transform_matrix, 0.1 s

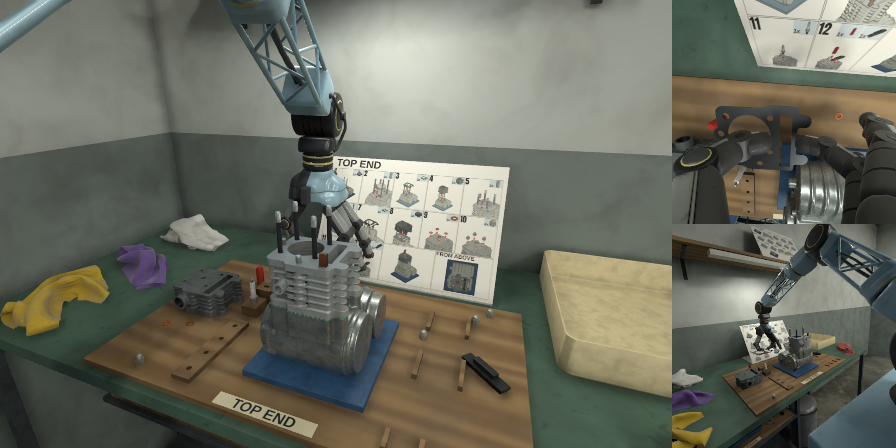R 831 -17 112, 1 4 -100, 13 -99 -4, 27, tips 0 -27 159, 30 104 172, 0 23 160, -30 105 172. Base. Camera 204 -407 442, 82 45 -35, 48 -88 -1
matrix: 0.991 0.132 0.007 0.831 0.132 -0.990 0.039 -0.017 0.012 -0.038 -0.999 0.112; gripper: 0.027; thumb: 0.000 -0.027 0.159; index: 0.030 0.104 0.172; middle: 0.000 0.023 0.160; ring: -0.030 0.105 0.172
base: 0.000 0.000 0.000

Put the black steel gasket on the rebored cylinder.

matrix: 0.992 0.124 0.003 0.828 0.123 -0.992 0.032 -0.018 0.007 -0.031 -0.999 0.181; gripper: 0.012; thumb: 0.000 -0.009 0.149; index: 0.030 0.095 0.176; middle: 0.000 -0.004 0.144; ring: -0.030 0.101 0.174
